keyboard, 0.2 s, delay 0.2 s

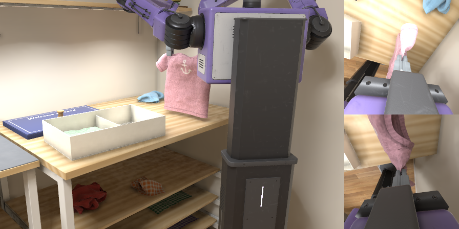R 161 152 1530, 4 100 6, 69 -7 72, 3. L -8 153 1667, 2 100 3, 55 -4 83, 3. Base. Camera 455, 0 27 96, 100 -1 0

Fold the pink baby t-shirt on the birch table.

R> d2 r7 w2 i1 q6 l1 x3 L> a8 r8 s11 i1 q3 x1
